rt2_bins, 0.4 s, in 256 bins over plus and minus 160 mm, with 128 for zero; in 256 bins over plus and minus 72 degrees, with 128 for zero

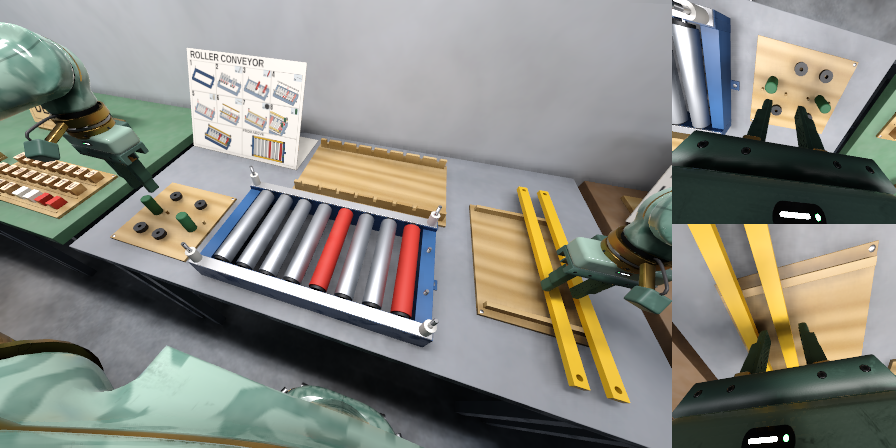R 471 -347 53, -1 -1 -100, 0 100 -1, 40. L 396 515 155, 0 0 -100, 1 100 0, 33. Base. Head 17 52. Camera 176 22 470, 59 18 -78, 30 -95 0

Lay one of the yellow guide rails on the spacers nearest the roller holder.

0 147 128 109 128 128 128 162 128 128 128 128 128 128 179 128 128 128 128 128
